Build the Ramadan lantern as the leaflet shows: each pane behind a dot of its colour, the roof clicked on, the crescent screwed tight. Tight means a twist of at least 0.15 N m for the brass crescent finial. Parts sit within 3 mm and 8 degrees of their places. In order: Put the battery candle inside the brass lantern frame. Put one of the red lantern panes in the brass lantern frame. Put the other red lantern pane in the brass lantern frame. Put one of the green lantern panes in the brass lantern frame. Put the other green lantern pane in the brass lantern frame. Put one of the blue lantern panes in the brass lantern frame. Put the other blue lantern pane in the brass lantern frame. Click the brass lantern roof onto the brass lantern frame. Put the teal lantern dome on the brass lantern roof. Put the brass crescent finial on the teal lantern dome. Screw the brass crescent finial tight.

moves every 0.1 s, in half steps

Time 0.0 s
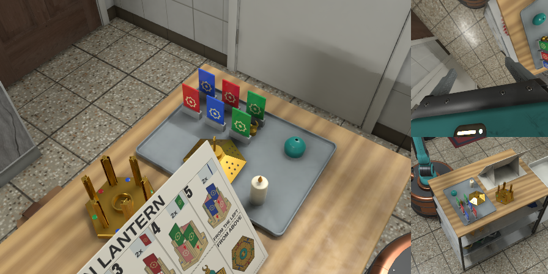C549 R611617456500600500418500443110

R500498498
B499503500
B496512500
B491523500
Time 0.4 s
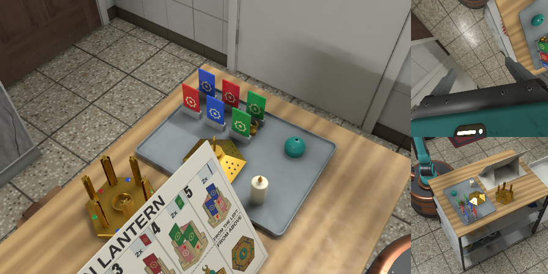C549 R609617453500600500418500443110

B487534500
B484544500
B481552499
B479557499
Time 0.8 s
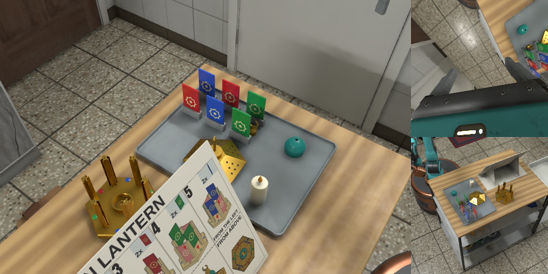C549 R597617436500600500418500443110

B478560500
B477561500
R500498498 B478559500
B480555500
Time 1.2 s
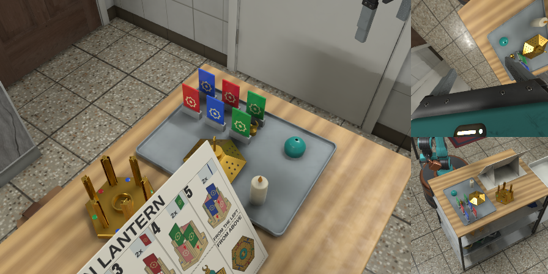C549 R582616413500600500418500443110

B482549500
B485541500
B489531500
B493520500
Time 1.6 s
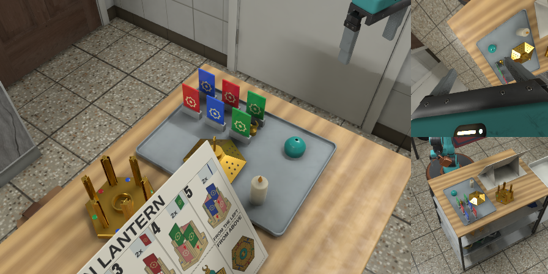C549 R571616399500600500418500443110

hold
hold
hold
R491496487500496500460 B500501500
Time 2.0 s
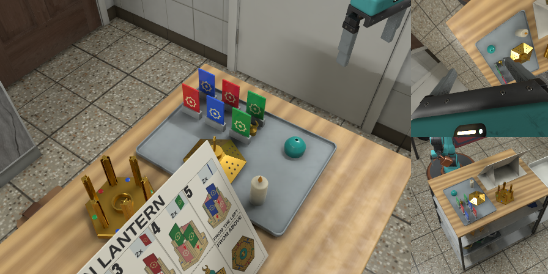C549 R571617399500600500418500443108

R478496476500490500460
R460496460500480500461
R447496449500470500500
R437496440500460500500
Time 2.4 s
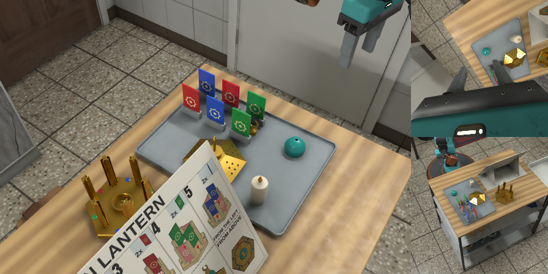C549 R565616393501600500425500434058

R434494436500454500500
R434496436500452502500
R436496438500452502500
R437498440500450502500
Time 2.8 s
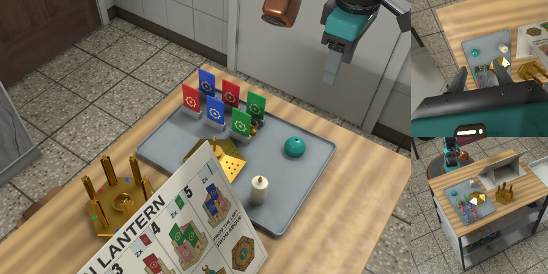C549 R554616383500600500445501417058

R437500440500450502500
R436504438498452502500
R434508436498454500500
R443516444498462500500
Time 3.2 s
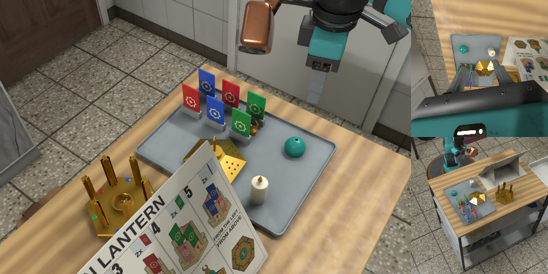C549 R544617373501600500469500405058

R454522456500472500500
R473522471500482502500
R488516483
hold
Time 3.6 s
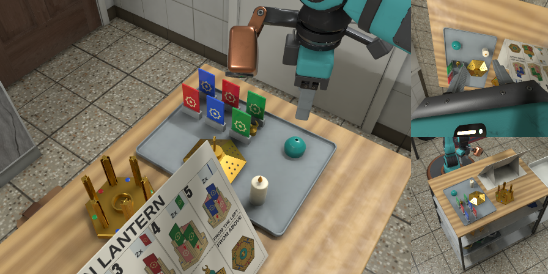C549 R539620369500600500479500402058

hold
R500500498
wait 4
R504496498
hold
hold
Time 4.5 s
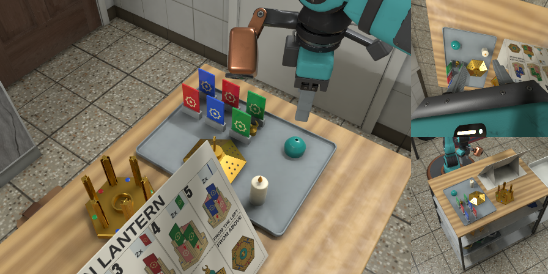C549 R539621369500600500479500402058

hold
hold
R498508498
R494524495500504500500
R486552495500512500500
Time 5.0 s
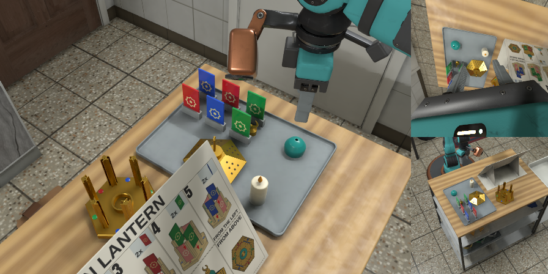C549 R538622369500600500478500402058

R478578494500522500500
R470602495500532500500
R467616493500538500500
R465624493500544500500
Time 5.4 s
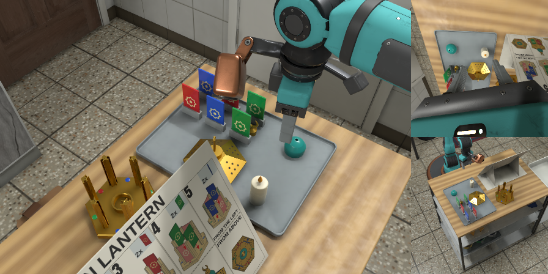C549 R534636368500600500464500407058

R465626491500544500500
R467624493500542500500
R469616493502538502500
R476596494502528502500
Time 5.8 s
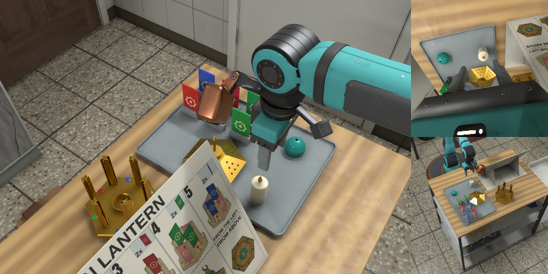C549 R528657367501600499443500418058

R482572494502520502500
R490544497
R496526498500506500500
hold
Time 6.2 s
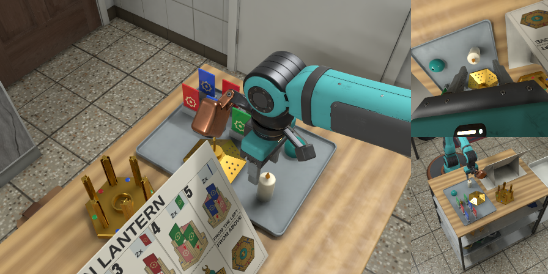C549 R526666366500600500436500423058

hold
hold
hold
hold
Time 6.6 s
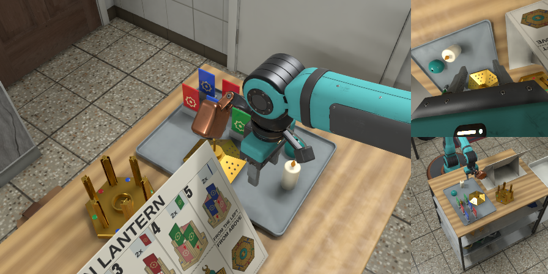C549 R526667366500600500436500423058

hold
R512496505
R525494512
R546492524
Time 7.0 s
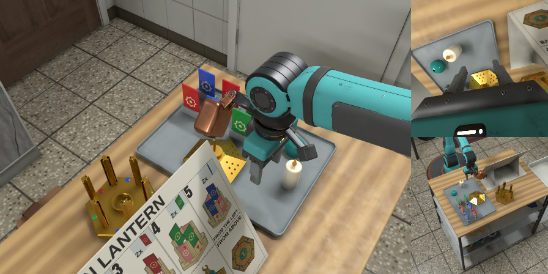C549 R528667368500600500436500423058

R563490534
R567494536
R557498531
R538502520
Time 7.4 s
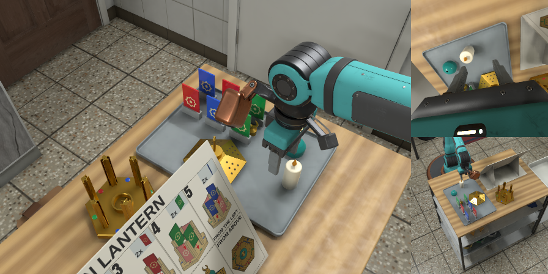C549 R537666373500600500436500423058

R521506510
hold
R506502501
hold
hold
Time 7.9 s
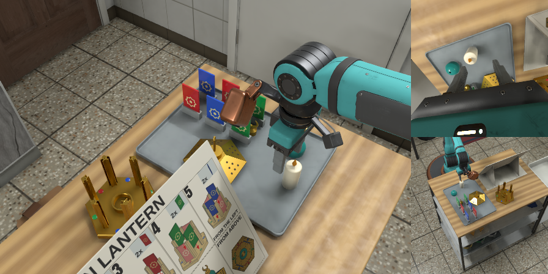C549 R539667374500600500436500423058

hold
R510496503
R519496508
R529494515
R533496515
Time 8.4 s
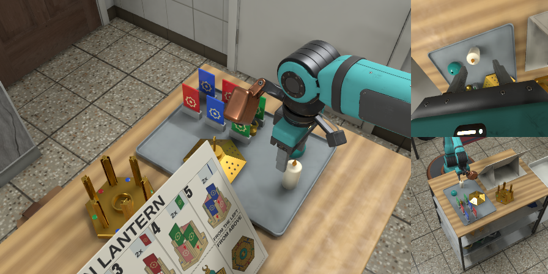C549 R541667375500600500436500423058

R527498513
R519500508
hold
hold
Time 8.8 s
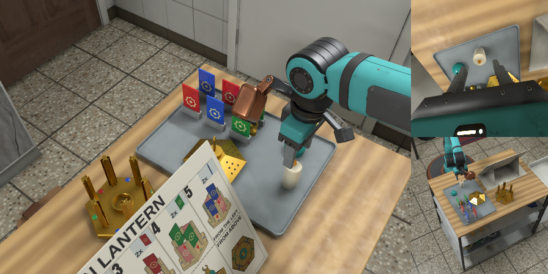C549 R545667377500600500436500423058

hold
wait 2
R502508500
R502518500
R500538500
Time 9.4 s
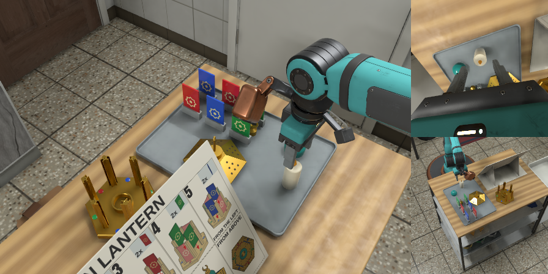C549 R545668377500600500436500423058

R500552498
R500564498
R502566498
R502556498
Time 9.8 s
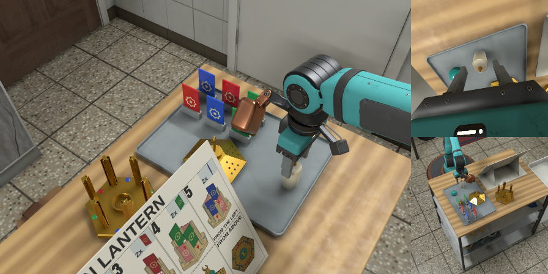C549 R545677377500600500436500423058

R502542498
hold
R502510498
hold
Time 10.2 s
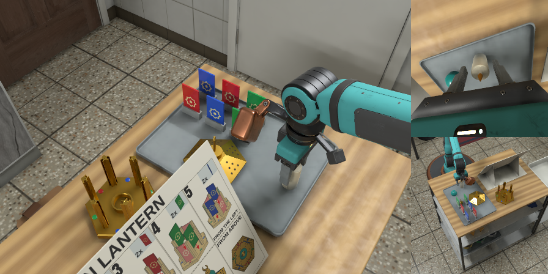C549 R545683377500600500436500423058

R500500500500500502460
R500498500500500502460
R500498500500500502460
R502498498500500500465
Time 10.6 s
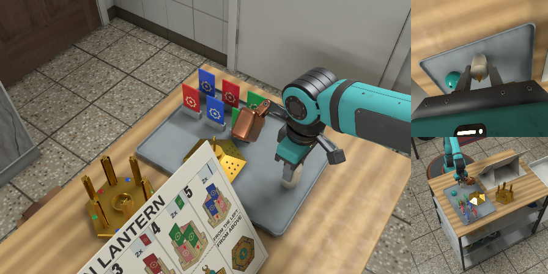C549 R545683377500600500436500423034

hold
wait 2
R500484498
R500464500
R494430499
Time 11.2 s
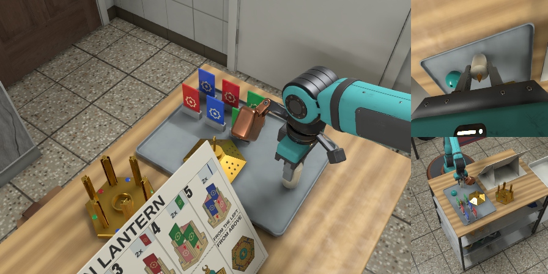C549 R545681377500600500436500423034

R484402501
R460386502
R433384506
R403400509500500500500
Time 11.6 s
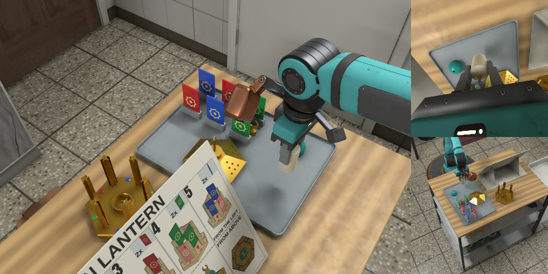C549 R540665378500600500436500423034

R380422511
R365446509
R355464509
R351474502
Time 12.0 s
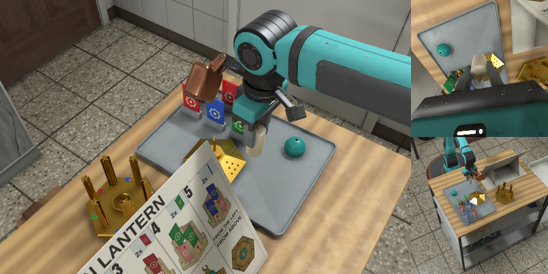C549 R520655380500600500436500423034

R350480496
R351480486
R351482478
R354482468
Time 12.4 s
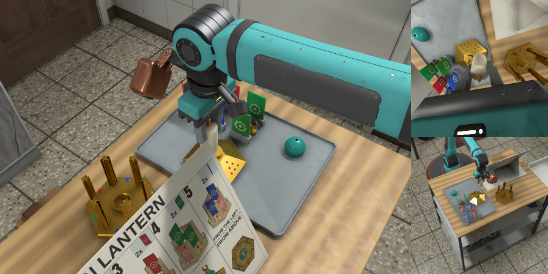C549 R496652378500600500436500423034

R355482458
R358482451
R361484443
R365488441
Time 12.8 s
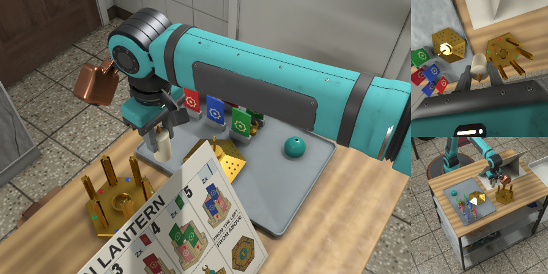C549 R472650371500600500436500423034

R373496442
R394506452
R421514463
R454516476
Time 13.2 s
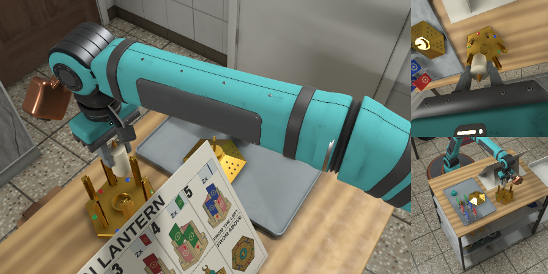C549 R454650363500600500436500423034

R479514488
hold
hold
hold
